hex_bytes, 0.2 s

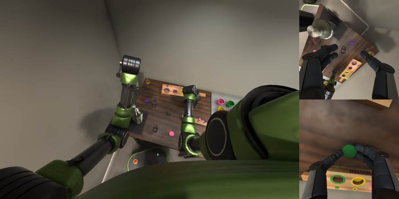R 343 845 432, 0 100 0, -100 0 -8, 28, tips 0 -23 145, 12 22 146, -12 22 146. L -99 562 436, 0 100 0, -27 0 96, 56, tips 0 37 146, 12 -35 146, -12 -35 146. Base. Head -15 60. Camera 885, 0 87 50, 100 0 0

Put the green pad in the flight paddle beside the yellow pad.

65674572D800800800E4B8008008008008008008008008008008008008008008008E7800800800800800800800800800800800800800800
